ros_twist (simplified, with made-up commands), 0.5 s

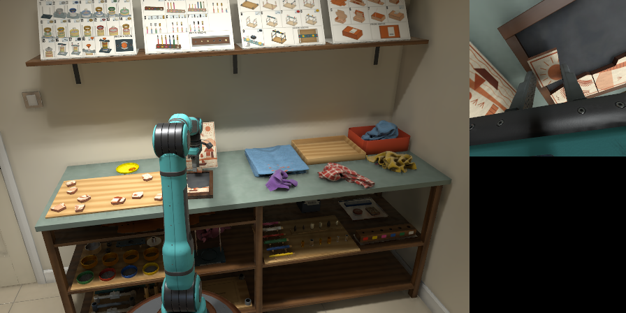R 621 294 60, -1 1 -100, -94 -33 1, 38. Base. Camera -784 -725 905, 79 45 -42, 48 -88 -3

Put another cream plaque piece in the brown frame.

twist: {linear: {x: 0.022, y: -0.029, z: -0.011}, angular: {x: 0.00, y: 0.00, z: 0.07}}
gripper: {position: 0.032}
cmd_vel: {linear: {x: 0.000, y: 0.000}, angular: {z: 0.000}}
